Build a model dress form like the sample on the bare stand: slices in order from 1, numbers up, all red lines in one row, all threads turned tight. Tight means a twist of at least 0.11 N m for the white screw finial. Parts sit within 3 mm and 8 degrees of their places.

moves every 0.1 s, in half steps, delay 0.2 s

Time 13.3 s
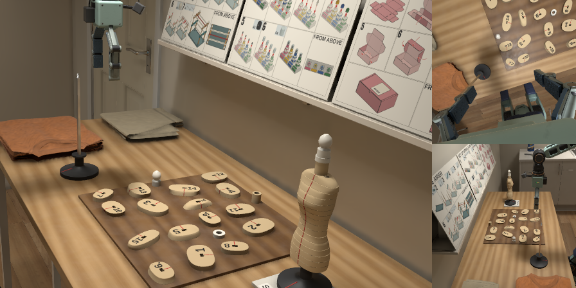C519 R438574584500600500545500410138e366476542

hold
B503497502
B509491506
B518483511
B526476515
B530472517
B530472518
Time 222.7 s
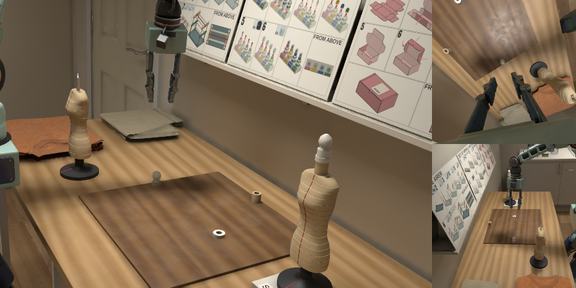C519 R479590590494598518402498478041e405485558

R599568491516512500497e593558525
R595572487518510500497e593562512
R593574484518510500500
R590574478518508500500
R588578475520508499500
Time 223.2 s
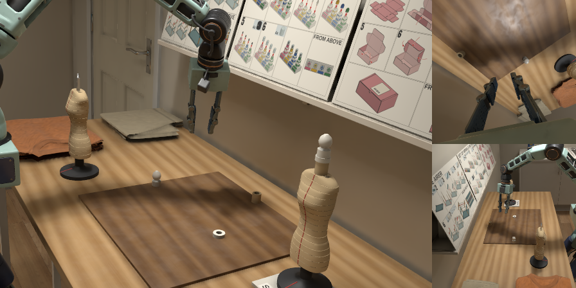C519 R506609586494594533401498488038e432502562

R582578471520508499500
R577576468517506499500
R567566471512504498500
R555556479509504498500
R542542489
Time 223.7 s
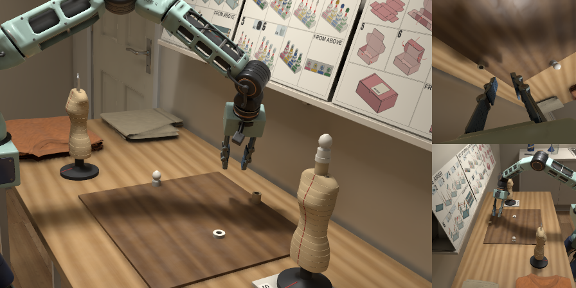C519 R527629576495588547400498492038e455524552

R531530493
R516516500502500499500
R507508499
hold
hold
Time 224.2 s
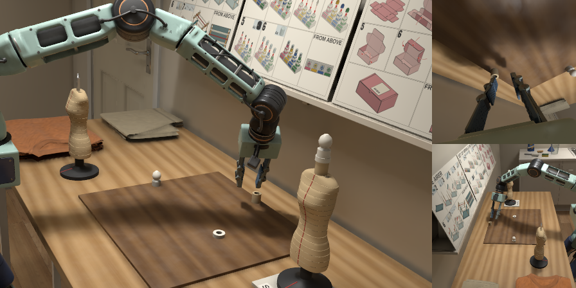C519 R535636574495587549400499493038e461534548

hold
hold
R505500506
R510502512
R519512523502500499500
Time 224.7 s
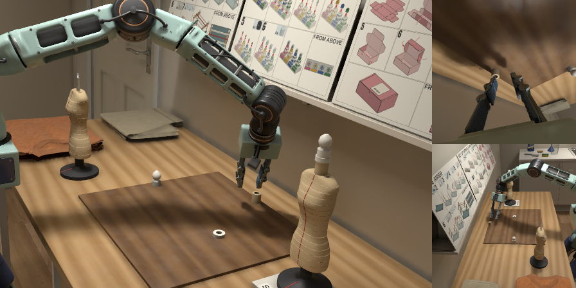C519 R535636574496587549400499493038e461534548

R528524531
R526536525
R515544516
R507540505502502499500
R501528502
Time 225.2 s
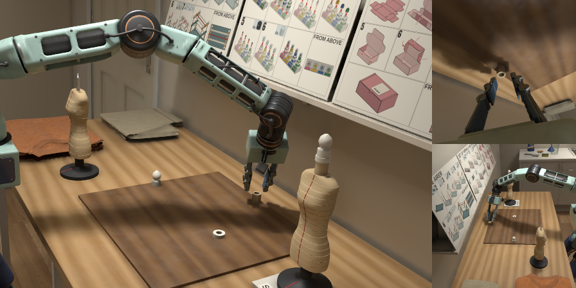C519 R541644581496587550400499493038e464545548

R500516500
hold
R502502499
hold
R500502500500500500481
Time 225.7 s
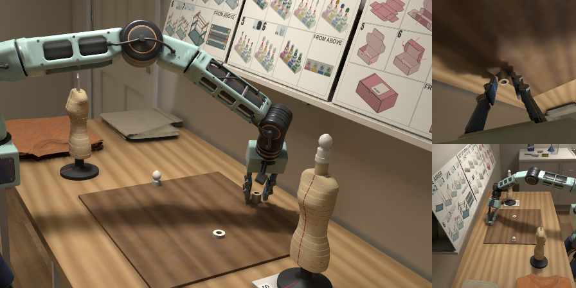C519 R541648581497586550400500494038e465548548

hold
R500500500
hold
hold
hold
hold
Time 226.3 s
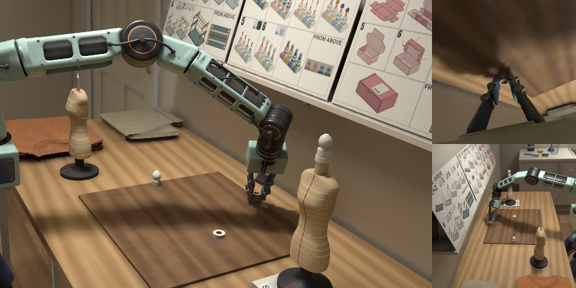C519 R541648581497586550400500494024e465548548

hold
R500496500
R494488499
R478466502501496502500
R460442504504494502500e477434513
R438422507504490502500e464410519
R421414508504486502500e456402515
